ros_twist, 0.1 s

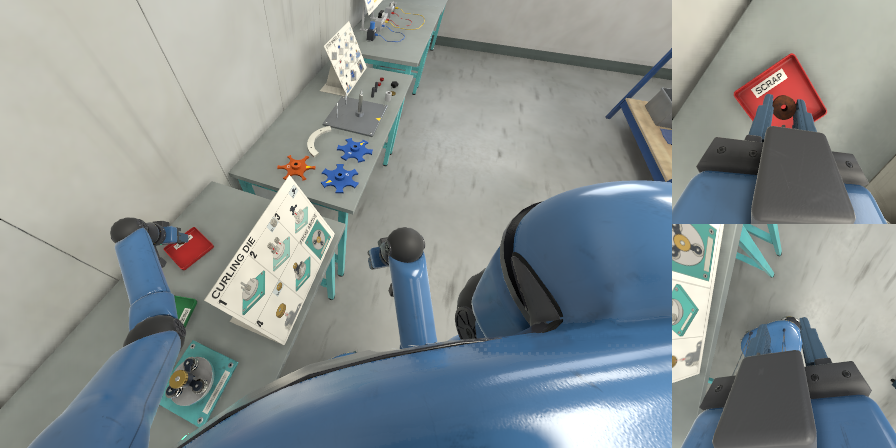R 341 -270 159, 29 -6 -96, -20 -98 0, 44. L 718 305 78, 43 -12 -90, -27 -96 0, 31. Base. Camera 97 -29 820, 52 -22 -83, -39 -92 0

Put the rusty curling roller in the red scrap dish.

right_twist: {linear: {x: 0.000, y: 0.000, z: 0.000}, angular: {x: 0.00, y: 0.00, z: 0.00}}
right_gripper: {position: 0.044}
left_twist: {linear: {x: 0.000, y: 0.000, z: 0.000}, angular: {x: 0.00, y: 0.00, z: 0.00}}
left_gripper: {position: 0.001}
cmd_vel: {linear: {x: 0.000, y: 0.000}, angular: {z: 0.00}}
